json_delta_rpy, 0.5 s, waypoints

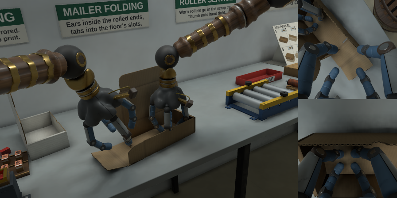R 611 -61 821, 4 0 -100, 59 81 3, 32, tips 0 -25 178, 25 -1 178, 0 26 179, -26 0 179. L 540 162 907, 13 -40 -91, -98 -16 -7, 72, tips 0 46 179, 45 0 179, 0 -46 179, -48 0 179. Base. Camera -94 362 1283, 83 -41 -38, -47 -88 -8

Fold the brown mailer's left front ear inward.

{"right": {"position": {"x": -1.0, "y": -0.8, "z": -12.2}, "rotation": {"roll": 0.2, "pitch": -0.8, "yaw": -0.1}, "grip": 0.23, "thumb": {"thumb_x": 0.0, "thumb_y": -13.3, "thumb_z": 4.9}, "index": {"index_x": 17.0, "index_y": 10.0, "index_z": 6.0}, "middle": {"middle_x": 0.0, "middle_y": -0.4, "middle_z": -0.2}, "ring": {"ring_x": -0.2, "ring_y": 0.1, "ring_z": 0.0}}, "left": {"position": {"x": -4.0, "y": -12.7, "z": -5.5}, "rotation": {"roll": 5.4, "pitch": 0.3, "yaw": 0.6}, "grip": 0.28, "thumb": {"thumb_x": 0.0, "thumb_y": -9.9, "thumb_z": 0.0}, "index": {"index_x": -9.5, "index_y": 0.0, "index_z": 0.1}, "middle": {"middle_x": 0.0, "middle_y": 9.6, "middle_z": 0.0}, "ring": {"ring_x": 9.6, "ring_y": 0.0, "ring_z": 0.0}}}
